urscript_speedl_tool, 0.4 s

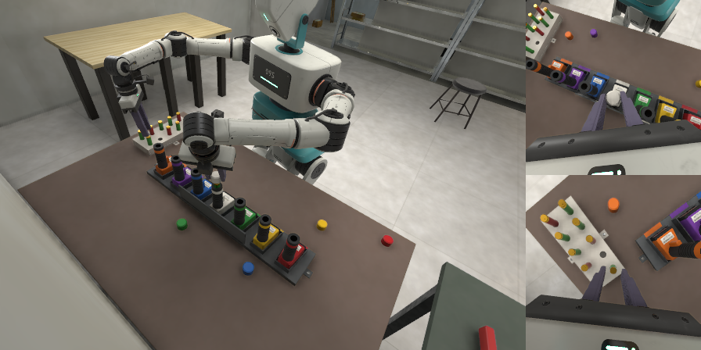R -412 643 864, 14 99 2, 14 0 -99, 36. L -88 551 542, 5 91 41, 99 0 -13, 33. Base. Camera 747, 7 70 71, 100 -9 0

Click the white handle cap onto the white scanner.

speedl(in_tool([-0.008, 0.003, 0.062, 0.00, 0.00, 0.00]), a=5) # right
rq_move(182) # right
speedl(in_tool([-0.017, 0.001, 0.039, 0.01, 0.02, 0.00]), a=5) # left
rq_move(255) # left
set_base([0.000, 0.000, 0.000])
